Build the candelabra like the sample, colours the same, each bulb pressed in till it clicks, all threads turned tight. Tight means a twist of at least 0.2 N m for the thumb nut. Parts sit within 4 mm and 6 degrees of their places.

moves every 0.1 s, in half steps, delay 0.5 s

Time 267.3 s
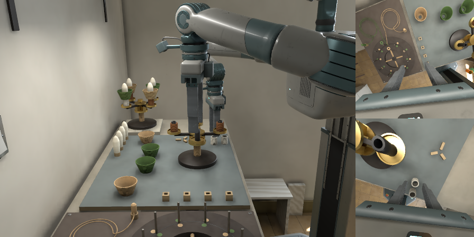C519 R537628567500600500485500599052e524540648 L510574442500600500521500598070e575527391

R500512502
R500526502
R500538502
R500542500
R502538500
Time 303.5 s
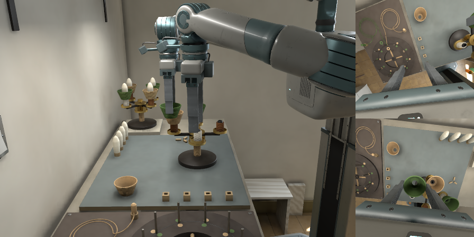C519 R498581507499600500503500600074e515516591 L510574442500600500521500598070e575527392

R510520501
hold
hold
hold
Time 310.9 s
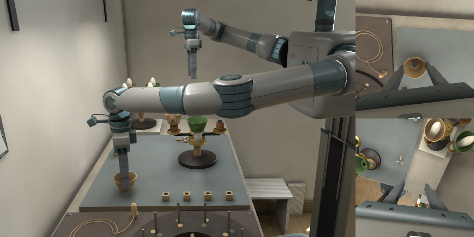C519 R516574613501600499487501599070e559527683 L454628472500600499484501599074e535553444

R504498498 L574384542
L593412554
L608438565
L619462572e519476466
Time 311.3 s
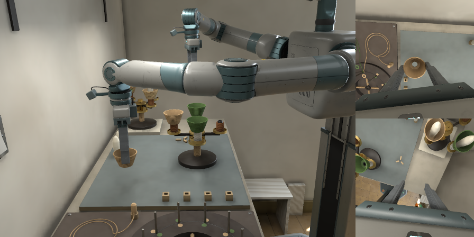C519 R516574613500600499487501599070e559527683 L456606474499600499484500599074e536541441

L625476577
L628482579
L628484579
L628484579
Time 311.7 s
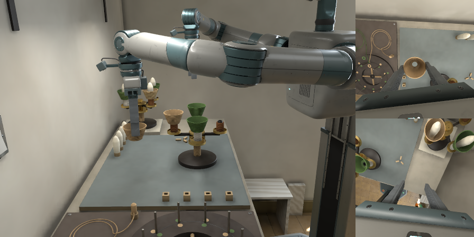C519 R516574613501600499487501599070e559527683 L466588480499600499484501599074e539531436

L628484579
L628484579
L630484579e494478523
L628484579e493474529
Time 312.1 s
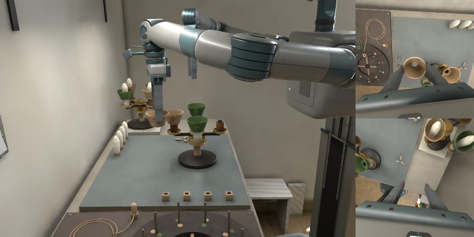C519 R516574613501600499487501599070e559527683 L484582492499600499484501599074e542527430

L628488579
L628500579
L623516575
L604544563
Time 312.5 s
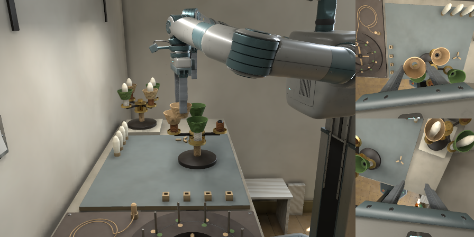C519 R516574613501600499487501599070e559527683 L506579506499600499484501599074e542524431

L581568549
L551572530
L528562516
L512538505
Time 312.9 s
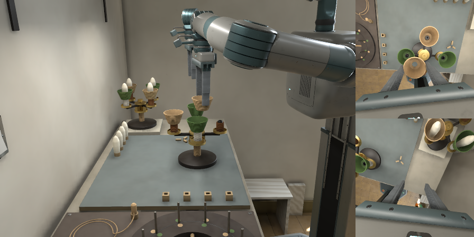C519 R516574613501600499487501599070e558527683 L522578517499600499484501599074e541521435

hold
hold
hold
hold
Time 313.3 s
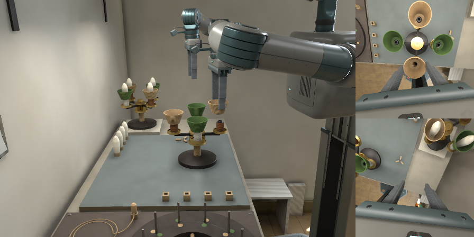C519 R516574613500600499487501599070e558527683 L536586526499600499484501599074e538524441

hold
hold
hold
L502500498
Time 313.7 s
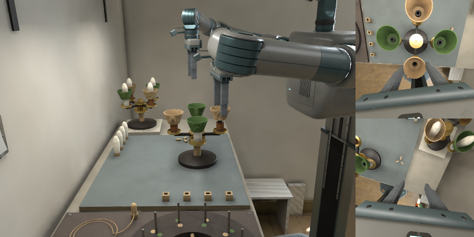C519 R516574613500600499487501599070e558527683 L537591526500600499484501599074e537527442

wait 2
L502504498
L502510498e500504498
L502516498e500506496
L502516498
L504512498
hold
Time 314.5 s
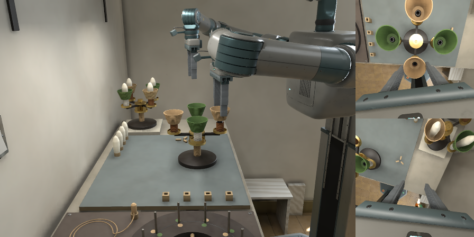C519 R516574613500600499487501599070e558527683 L537592526500600499484500599074e537527442

hold
hold
L502500500500500500514
hold
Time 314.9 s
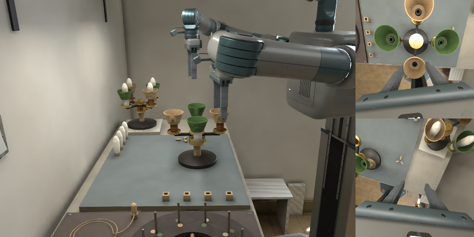C519 R516574613501600499487501599070e558527683 L537594526500600499484501599074e537528442

hold
L502500498
R500498496500500502469 L502496498
R483506485 L504480498
R459518470 L501460492
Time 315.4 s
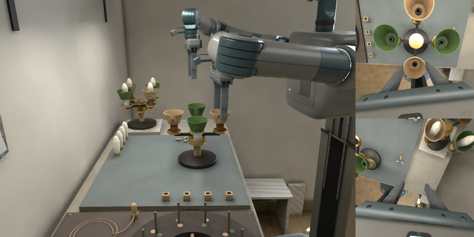C519 R516574613500600499487501599070e558527683 L537594526500600500484500599074e537528442

R427532450500498502500e440494453 L493446468500504500500
R404542436 L482442437500508500482
R389548426500498504500 L469446404502512500500
R382552420 L465454381502514500500
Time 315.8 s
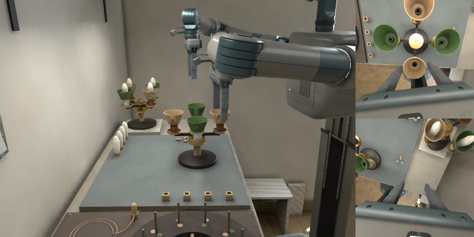C519 R516574613500600499487501599046e558527683 L537595526500600499484501599088e537528442

R380552418501500506500 L460462367500516500500
R380554420499500506500e416514409 L460468363500516500500e563506392
R379554423499500508500e419516405 L459470361498518500500
R379554423e423518401 L459470361498518500500
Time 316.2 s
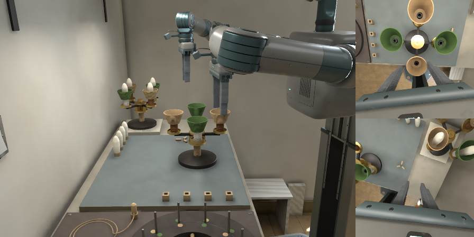C519 R507578607500600499486501599039e551527678 L536588523500600499486501599073e539525438

R378554421499498506500e424520392 L459470359498518500500
R378552421499498506500 L457472359500518500500
R378552421 L457472359500516500500e568498428
R378552421501500508500 L457472359498516500500e569486436
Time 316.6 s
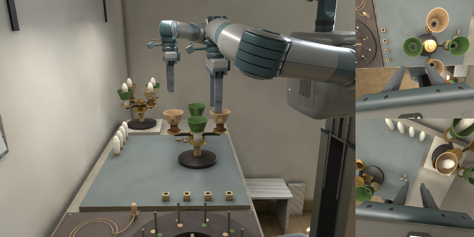C519 R488587595499600500486500599039e537528665 L530582504500600500494500600070e548525421

R378554421501500508500 L459472361498516502500e565484444
R383556422 L460474363498518502500
R387558428499498506500 L460480367498518502500
R398560435499498506500 L463488379498516500500
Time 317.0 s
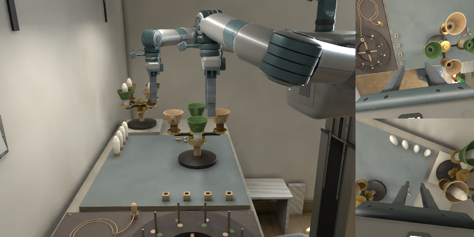C519 R469595583497600499485501599039e526531649 L523577482500600500504500600070e558526407

R423556451 L471502406498512500500
R449546468 L480512436
R474530484 L491512467
R490514495500500504500 L499506486
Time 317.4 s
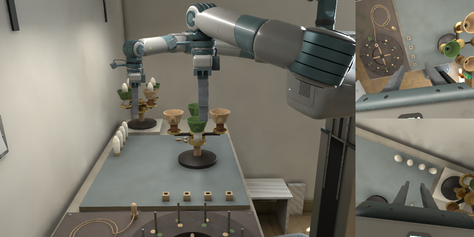C519 R450604570495600499485500599039e516536629 L516573460500600500513500599070e569524397

hold
hold
hold
hold
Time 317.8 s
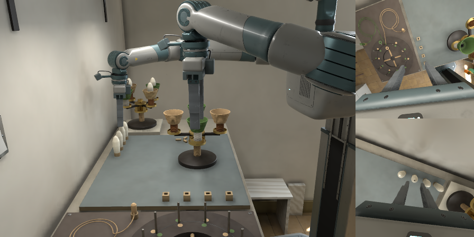C519 R436613561493600498484500599039e512542611 L510573443500600500520500598070e575527392

hold
R504498504 L502498504
R503498506 L503498508
R503498506
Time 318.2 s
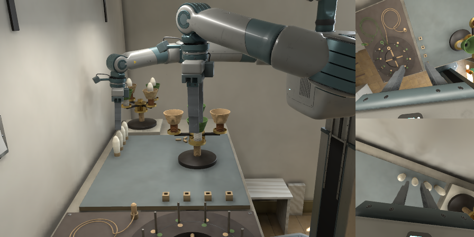C519 R434615560492600499484500599039e511543608 L510574441500600500521500598070e575528391

hold
hold
hold
R504518504
R504540504 L502496502
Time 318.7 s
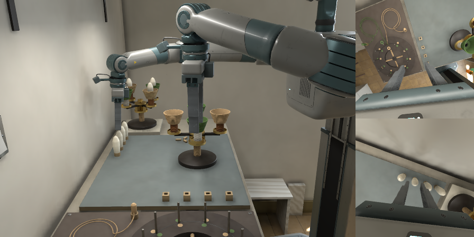C519 R434615560492600499484500599039e511543609 L510574442500600500521500598070e575528391

R504562504
R502570502 L500498502500502500500
R502562502 L502498502
R502546502
R502526502
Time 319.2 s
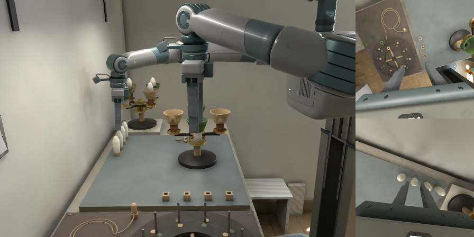C519 R434616561492600499484500599039e511544609 L510574442500600500521500598070e575528391

hold
hold
R502498502500500500461
hold
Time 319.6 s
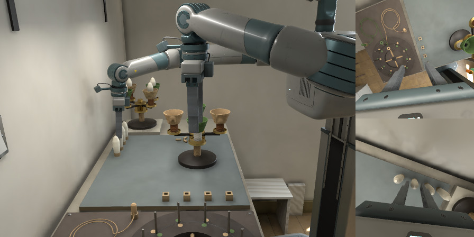C519 R434626561492600499484500599039e511549608 L510574442500600500521500598070e575528392

hold
R504498500
R504494500
R504480500
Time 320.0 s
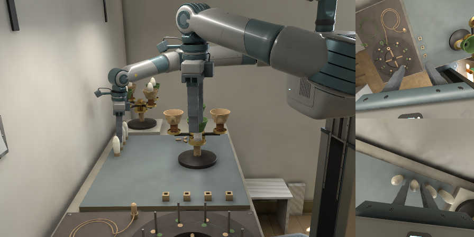C519 R434629561492600499484500599039e511551608 L510574442500600500522500598070e575528391

R504462502
R514446497
R527436490
R552424475
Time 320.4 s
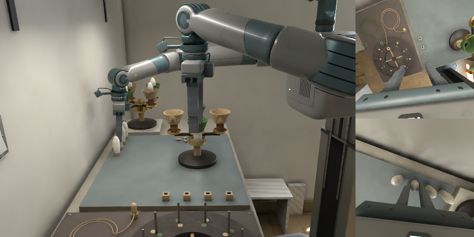C519 R434629561492600499484500599027e511551608 L510574442500600500521500598070e575528391

R575412463
R594406453
R604404448
R608406446
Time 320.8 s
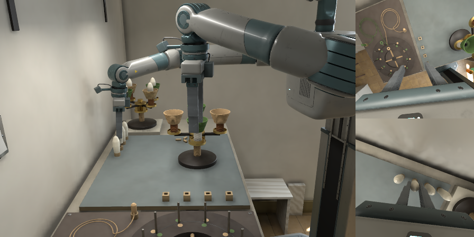C519 R435624560492600499484500599027e511549609 L510574442500600500522500598070e575528391

R609406444
R609406444
R609406444e508440495
R609406444
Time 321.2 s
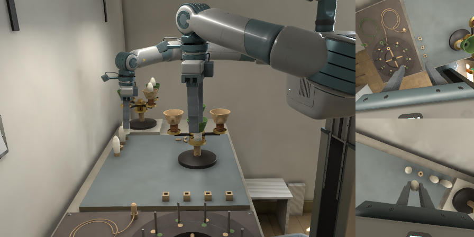C519 R448609553491600499484500599027e513539616 L510574442500600500521500598070e575528391

R609406444
R611408442 L502498502
R609414442
R604432447
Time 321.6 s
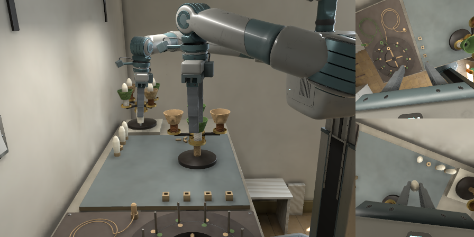C519 R462596545491600499484500599027e514532619 L510574442500600500521500598070e575528391

R592460454
R569506466
R544546480
R523564492
